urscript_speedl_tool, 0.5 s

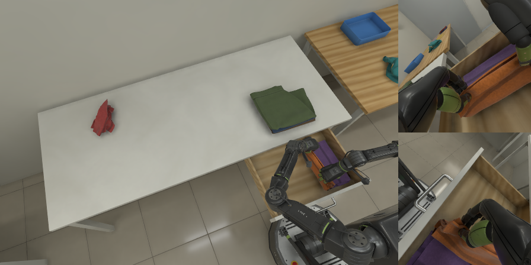R 659 1292 329, 20 98 6, -90 21 -38, 4, tips 15 40 123, 21 58 126, 3 59 126, -13 53 122, -27 53 110. L 592 1290 492, 21 97 9, -90 22 -37, 0, tips 19 -46 122, 21 -63 127, 4 -57 125, -13 -51 122, -27 -53 109. Base. Camera 2066, -2 90 43, 100 2 0

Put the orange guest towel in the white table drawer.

speedl(in_tool([-0.001, 0.100, 0.052, -0.05, 0.00, 0.01]), a=5) # right
rq_move(255) # right
set_thumb([0.000, 0.000, 0.000]) # right
set_index([0.000, 0.000, 0.000]) # right
set_middle([0.000, 0.000, 0.000]) # right
set_ring([0.000, 0.000, 0.000]) # right
set_little([0.000, 0.000, 0.000]) # right
speedl(in_tool([0.000, 0.101, 0.052, -0.05, 0.00, 0.00]), a=5) # left
rq_move(255) # left
set_thumb([0.000, 0.000, 0.000]) # left
set_index([0.000, 0.000, 0.000]) # left
set_middle([0.000, 0.000, 0.000]) # left
set_ring([0.000, 0.000, 0.000]) # left
set_little([0.000, 0.000, 0.000]) # left
set_base([0.000, 0.000, 0.000])
